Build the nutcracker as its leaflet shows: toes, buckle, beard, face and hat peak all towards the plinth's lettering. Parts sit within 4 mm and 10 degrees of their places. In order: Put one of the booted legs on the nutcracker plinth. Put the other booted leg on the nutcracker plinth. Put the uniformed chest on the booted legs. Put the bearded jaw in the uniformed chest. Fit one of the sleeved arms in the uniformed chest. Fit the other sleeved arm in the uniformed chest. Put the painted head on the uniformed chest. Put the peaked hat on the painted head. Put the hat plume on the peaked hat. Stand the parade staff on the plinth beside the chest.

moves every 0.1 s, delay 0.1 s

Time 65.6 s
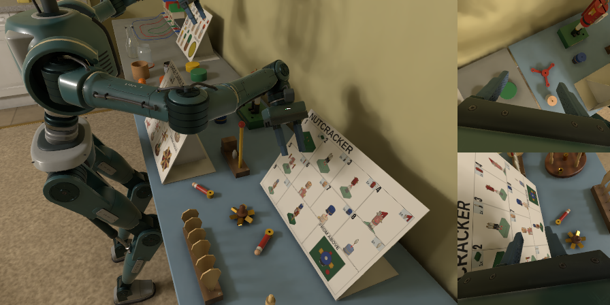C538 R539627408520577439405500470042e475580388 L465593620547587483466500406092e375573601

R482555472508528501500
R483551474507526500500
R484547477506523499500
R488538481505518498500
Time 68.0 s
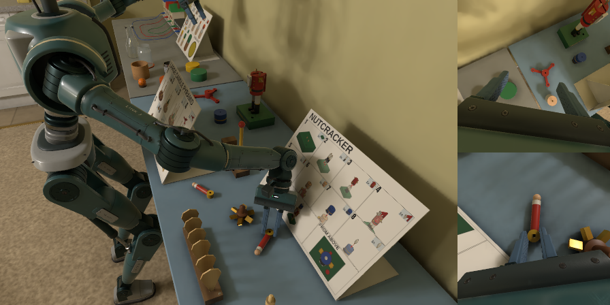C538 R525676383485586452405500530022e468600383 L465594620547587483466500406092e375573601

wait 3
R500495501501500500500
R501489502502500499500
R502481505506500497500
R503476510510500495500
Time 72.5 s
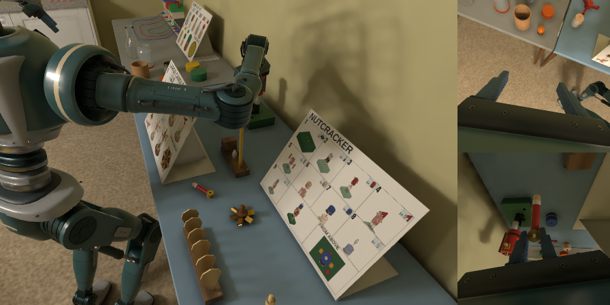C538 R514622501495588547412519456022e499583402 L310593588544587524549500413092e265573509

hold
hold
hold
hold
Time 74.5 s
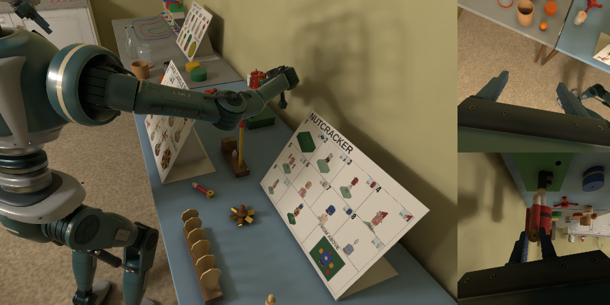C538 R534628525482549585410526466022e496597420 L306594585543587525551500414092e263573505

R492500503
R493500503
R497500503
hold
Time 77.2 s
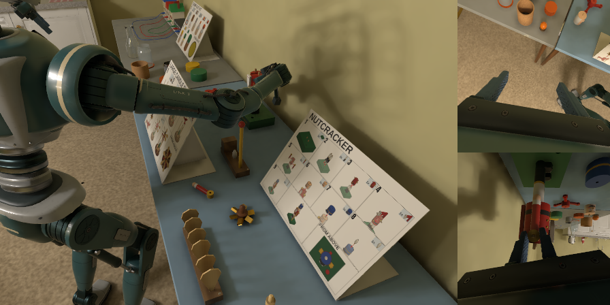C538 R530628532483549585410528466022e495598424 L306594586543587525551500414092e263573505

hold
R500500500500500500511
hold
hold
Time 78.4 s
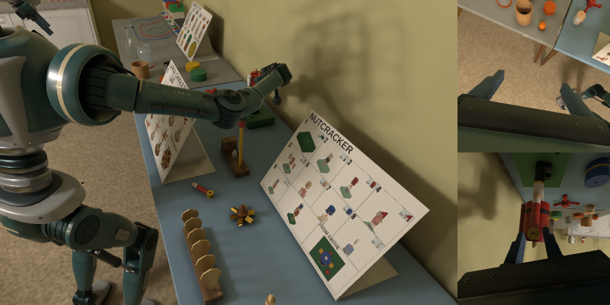C538 R530627530483549585410528466033e496597422 L308594583543587525551500414107e262574503

R490488483496492498500 L532506466501497501500
R483488484493487497500 L537508460500497502500
R476488486491484496500 L540508457500497502500
R472489487490482495500 L542509456500496502500
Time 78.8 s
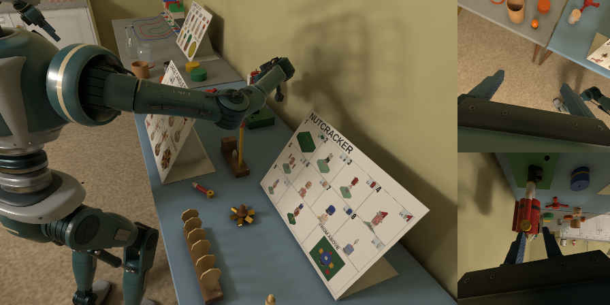C538 R526623524475554580415527455033e497594417 L320597570539588528555502417107e257575498

R471489488490481494500 L542509455500496502500
R472489487490481493500 L542508456500496502500
R470489487490480492500 L540508457500496501500
R470489487490479491500 L535507462499497501500e512498515
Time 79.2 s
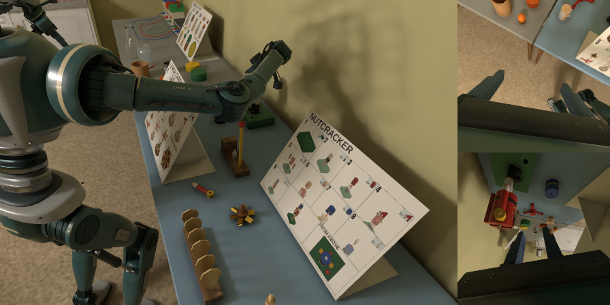C538 R514618518461568563433526430033e498589419 L338600551534589531560505420107e258575499

R471488488491479490500 L523505475499498501500e510497512
R474488488493481491500 L511502489
R479490490495485492500
R485493493496489494500
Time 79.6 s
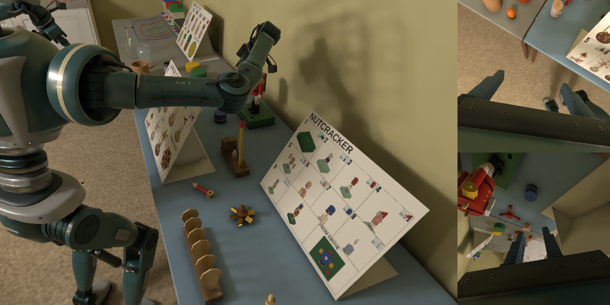C538 R502613513456580541460523411033e498585422 L348603540531589532563506423107e262575503

R492497497498494497500
R498499499
hold
hold
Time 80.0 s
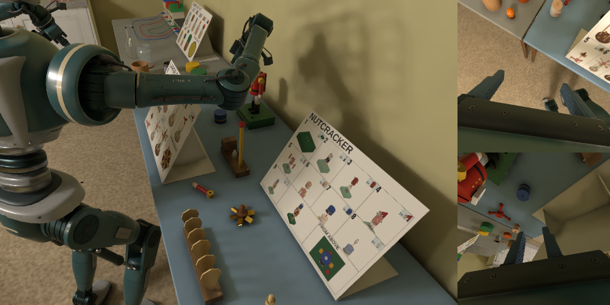C538 R498611511457584534471522407033e498584423 L348603540531589532563506423107e262575503

B500500499
B497495491
B491488478
B484480464
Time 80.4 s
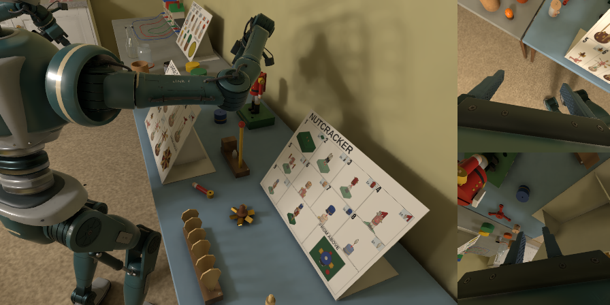C538 R500611508458584534469522407033e499584421 L351603540532589531562505422107e263575504

B478474454
B476471449
B478473451
B482477458
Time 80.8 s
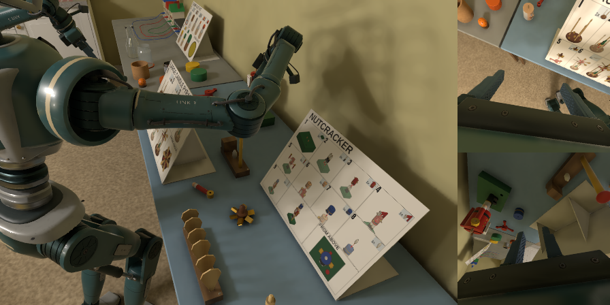C538 R519611476463584540457522413033e505584393 L375602527536589527551505414107e281575504

B488484471
B494493487
B497495492
B496490484
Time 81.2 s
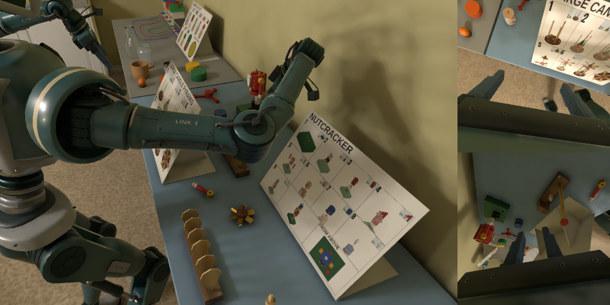C538 R526611458466584543451522416033e507584373 L387602520538589524544506411107e294575504

B492481470
B487474460
B485471454
B485470453
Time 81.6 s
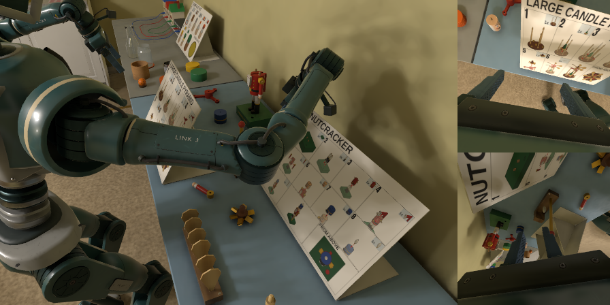C538 R536611436470584545443522421033e509584357 L403603510540589520536505407107e306575503

B486472457
B489477464
B493485476
B497494489
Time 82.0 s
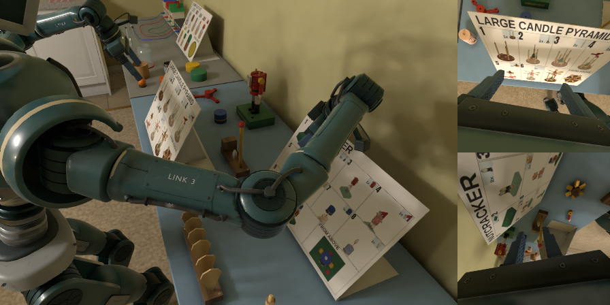C538 R546611405475584549434522428033e509584328 L422602495542589516524506403107e327575499

hold
hold
hold
hold
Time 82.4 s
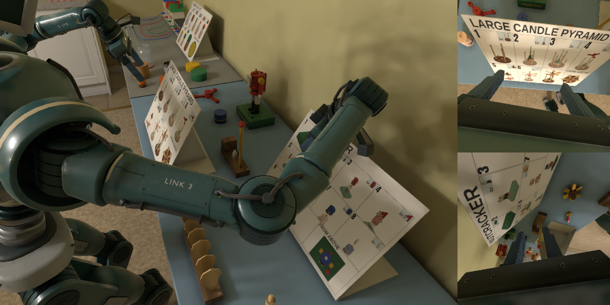C538 R546611404476584549433522429033e508584324 L423603495542589515524505403107e330575499

hold
hold
L504502492500499499500
L509504482501497498500
L516507466502494497500
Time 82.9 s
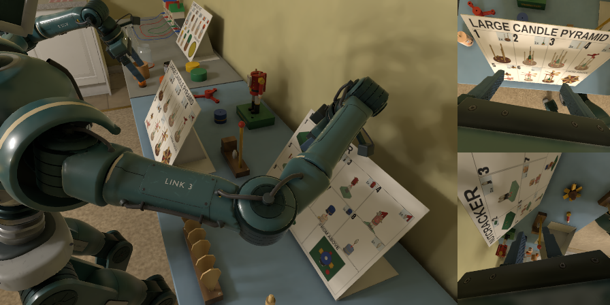C538 R546611404476584549433522429033e508584324 L424603494543589516524505403107e330575499

L522509453503491496500
L526510446504490495500
L526511445504490494500
L526511445504490494500e579501498
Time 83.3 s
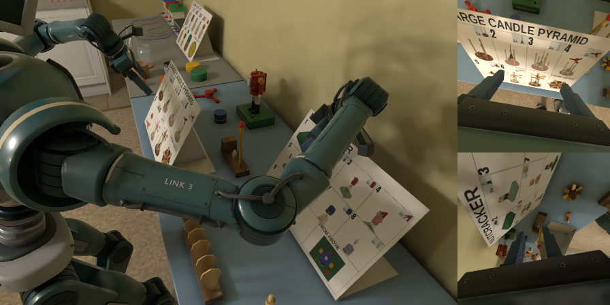C538 R546611404476584549433522429033e508584324 L432606476545586525535508407107e347576503

L526511445503490495500e586496488
L526511444503490495500e587481477
L526513445504490496500e585467465
L526518448503490496500e578460453
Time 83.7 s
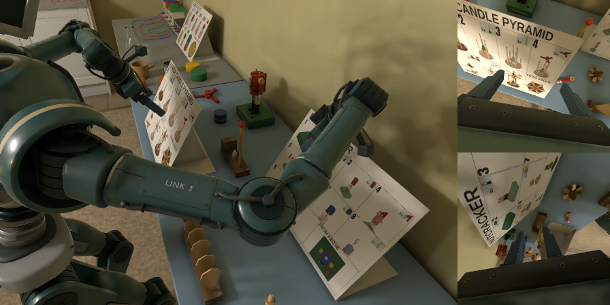C538 R546611404476584549433522429033e508584324 L443611453547581536549510414107e382574498

L525528454502490497500e566470449
L525539465499490498500e550495456
L524549474496491499500e536521466
L524555479494492499500
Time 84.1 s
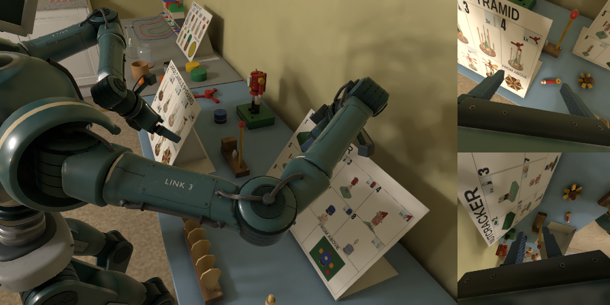C538 R546611404476584549433522429033e508584324 L454622434544577547563511423107e410563478

L523557482494492499500
L522558483493492499500
L522555484493493499500
L519547486494494499500e505539483
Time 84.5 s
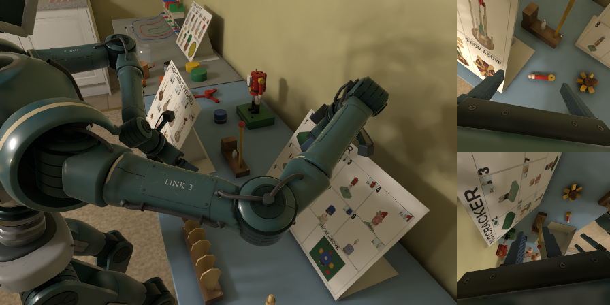C538 R546611404476584549433522429033e508584324 L464646426539580546572505431107e419579467

L515537489496495499500
L508522493
hold
L500501500499500500500
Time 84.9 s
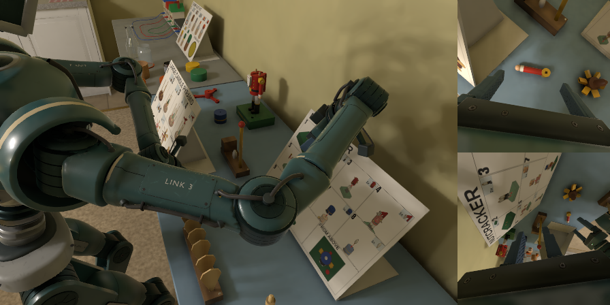C538 R546611404476584549433522429033e508584324 L471662421537581545577501436107e422591460

hold
hold
hold
L503507505500499500500
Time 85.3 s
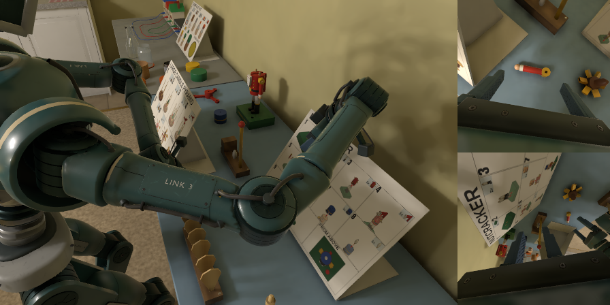C538 R546611404476584549433522429033e508584324 L471662421537582544577500436107e421591460

L506515511500498500500
L509522515
L510524515500499500500
L509522513
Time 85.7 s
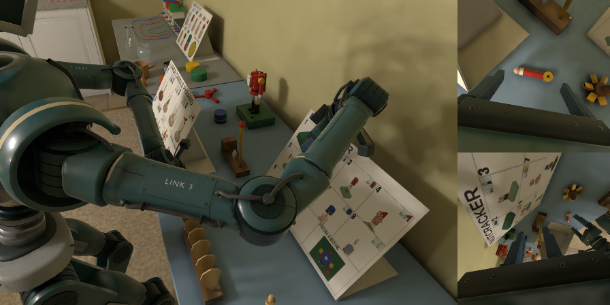C538 R546611404476584549433522429033e508584324 L473668425536582545578500438107e420594461

L507517509
L504509505
hold
hold
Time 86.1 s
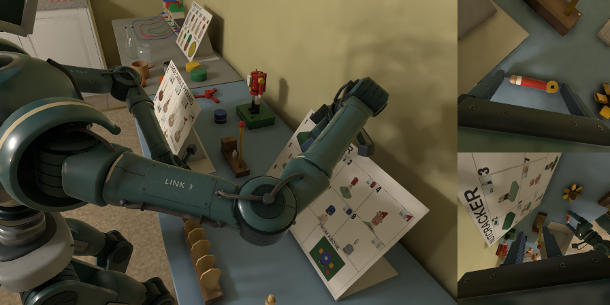C538 R546611404476584549433522429033e508584324 L476675429535582545579500438107e420598460

L500499500500500500470
hold
hold
hold
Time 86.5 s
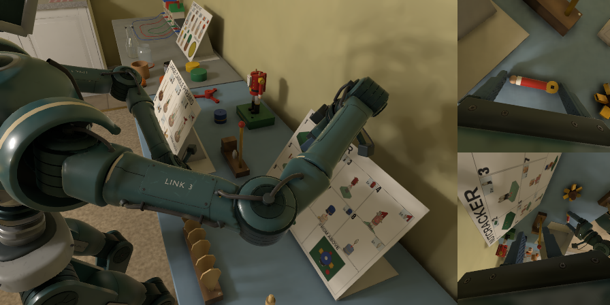C538 R546611404476584549433522429033e508584324 L476675429535582545579500438093e420597460

hold
hold
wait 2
L501494499499500500500
L503486500
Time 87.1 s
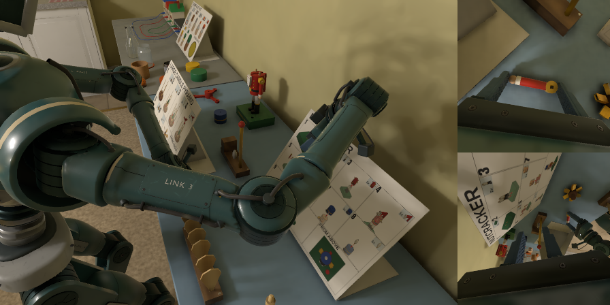C538 R546611404476584549433522429033e508584324 L476675429535582545579500438090e420597460

L507474500497499498500
L512462501495498495500
L518450501492498493500
L523442501491497492500e496471516
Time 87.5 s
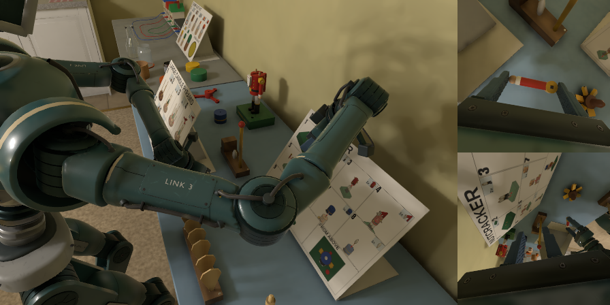C538 R546611404476584549433522429033e508584324 L480662429539583541580493440090e419592464

L525438501490497491500e496470514
L525439501491497490500e496473511
L525438501491497490500e496474509
L525437501491497489500
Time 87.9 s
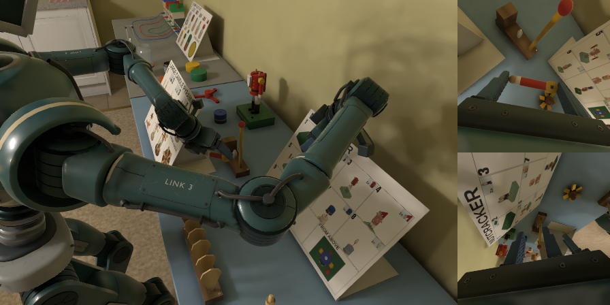C538 R546611404476584549433522429033e508584324 L490636429548582531580474446090e418581470

L525437504491497489500
L524440509491497488500
L517455525490499487500
L510471544488501486500
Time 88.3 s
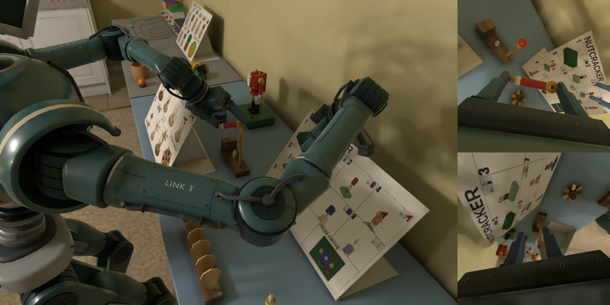C538 R546611404476584549433522429033e508584325 L500610432560577522576454454090e416572472

L502486558487502486500
L498495563488502487500
L497499563489503488500e450519533
L497499562489503487500e452517526
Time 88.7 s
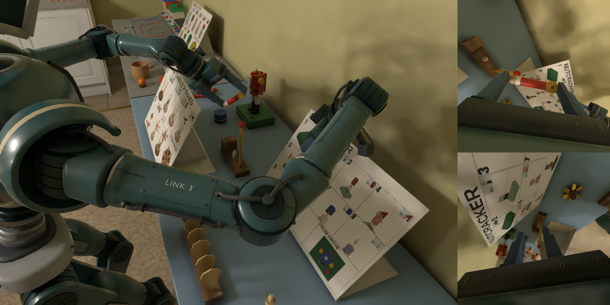C538 R546611404476584549433522429033e508584325 L501604456575566508563433462090e399577489

L496498563489503487500
L496499564490503487500
L496498565490502486500
L496498564490502486500
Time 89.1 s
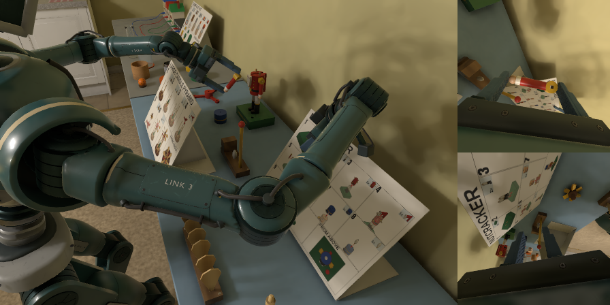C538 R546611404476584549433522429033e508584324 L500604483586551494547417471090e381584498

L496497560491502487500
L497497554492501488500
L497498547493501490500
L498499537495501492500
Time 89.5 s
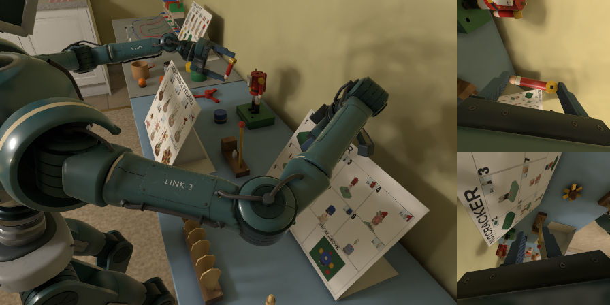C538 R546611404476584549433522429033e508584324 L498603508593533487531406483090e374593498

L499499521498501495500
hold
hold
L501500499500500500500
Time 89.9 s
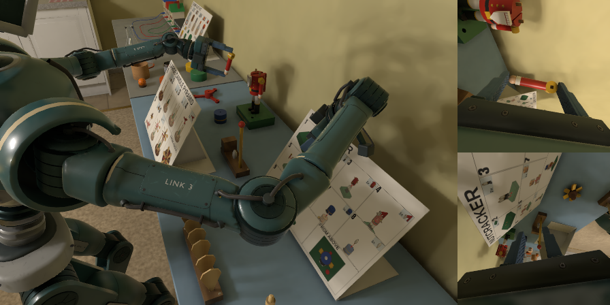C538 R546611404476584549433522429033e508584324 L497602515595527484525404485090e376598496

hold
L500500500
hold
B501502499
B502505497
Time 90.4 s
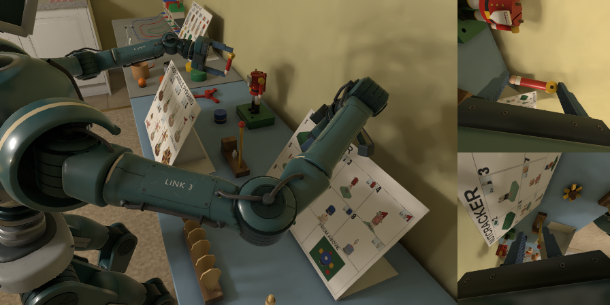C538 R546611404476584549433522429033e508584324 L497602515595527484525404486090e376598496

B503508495
B505512493
B506515491
B507518489
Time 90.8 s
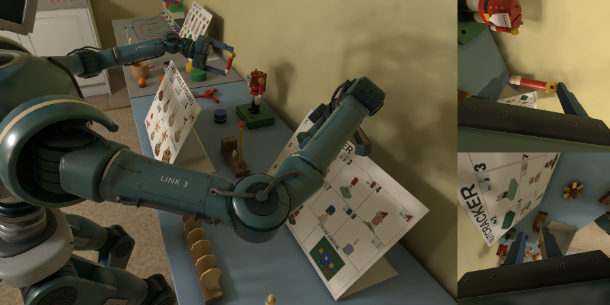C538 R545611405477584549432522430033e506584326 L498602517595527483524404485090e377598499

B509521487
B510524485
B511526484
B512529482
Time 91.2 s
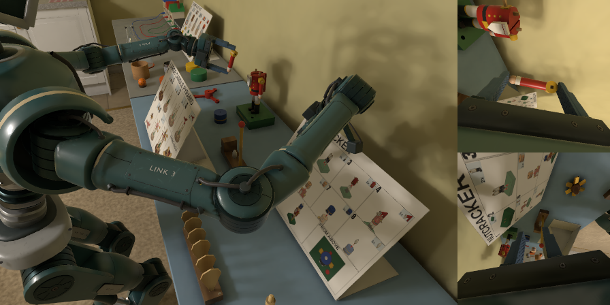C538 R543611408479584550429522433033e501584330 L500603522594527479524404484090e378598508

B513531480
B514533479
B515535479
B516537478
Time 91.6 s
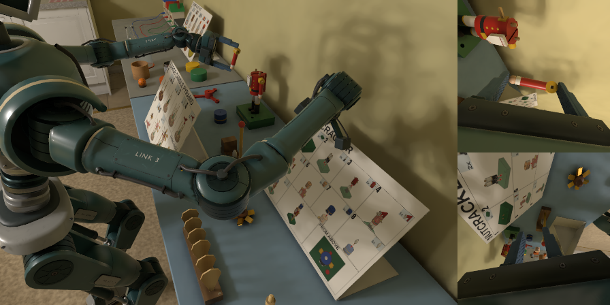C538 R539611412482584551426522437033e494584337 L504602529593527474523404483090e381598521

B516538476
B516539476
B517539475
B517540475
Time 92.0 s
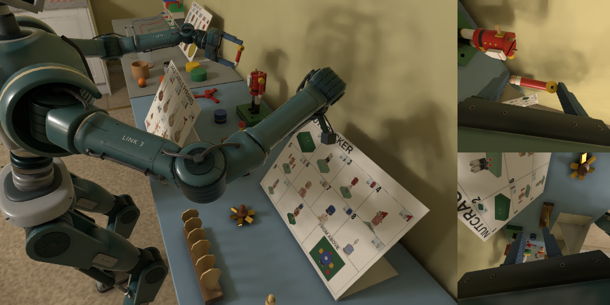C538 R535611418485584553421522442033e485584346 L508602537591527467522404481090e385598538

B517540475
B517540476
B517539476
B517538476
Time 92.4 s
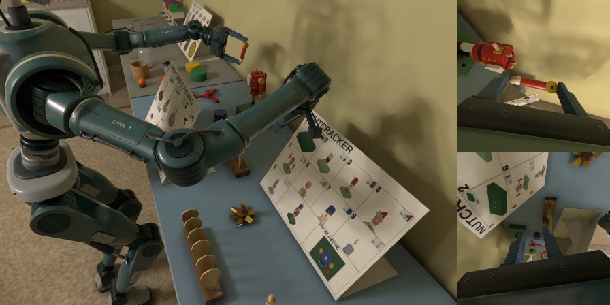C538 R532611424489584553417522448033e476584356 L513602545588527461520404480090e390598555

B516537477
B515536478
B514535478
B514532479
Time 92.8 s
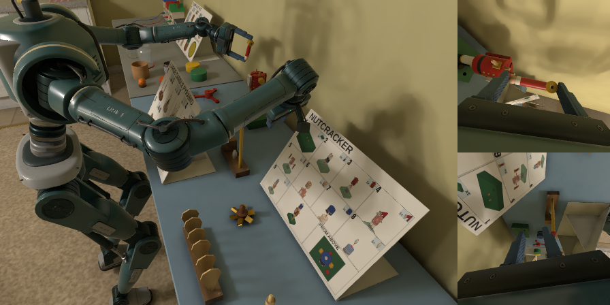C538 R529611430493584554414522454033e469584366 L519602552585527455519404478090e397598570

B513530481
B512528483
B511526484
B509523486
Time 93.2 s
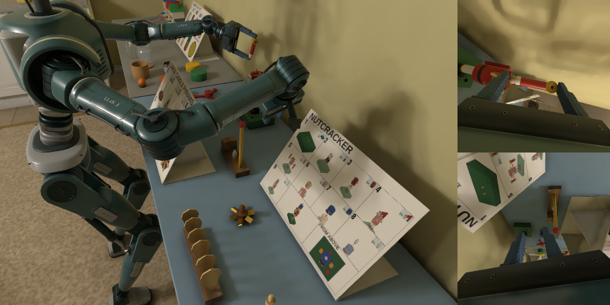C538 R527611435496584554412522459033e463584374 L523602557582527450517404477090e403598582

B508520488
B507517489
B506514491
B504511493
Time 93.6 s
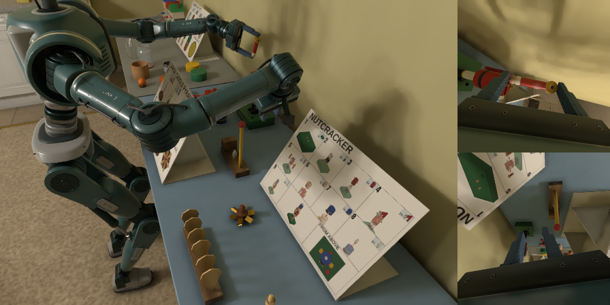C538 R526611438498584554410522462033e460584380 L527602560581527447517404477090e408598590

B503508496
B502504498
hold
hold
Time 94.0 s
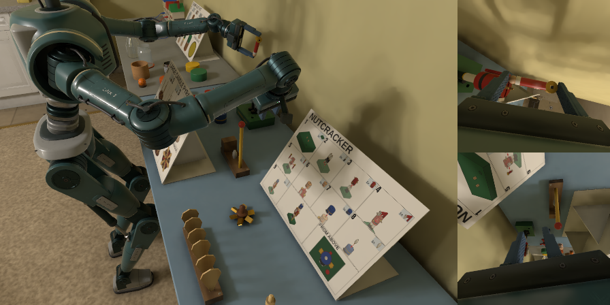C538 R525611440498584554410522463033e458584383 L528602561580527446516404477090e409598594

hold
hold
hold
hold
L498508499498500499500
